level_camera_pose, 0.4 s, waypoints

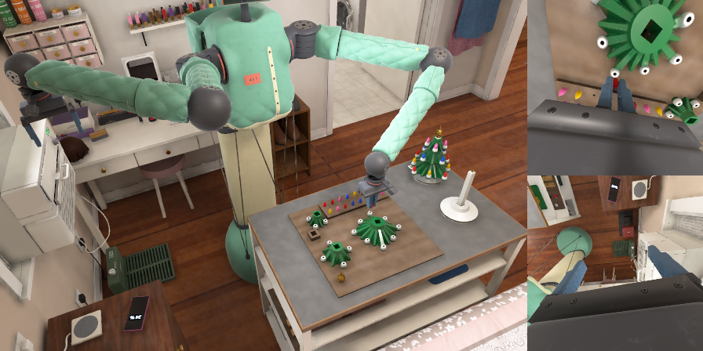R -665 583 931, 0 100 0, -88 0 -47, 110. L 336 1099 1067, 0 100 0, -92 0 -38, 10. Base. Camera 1977, -6 65 76, 100 9 0
R334646483500600500412500453110 L584775517500600500408500462010 B500500500

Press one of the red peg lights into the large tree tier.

L584781517500600500408500462000
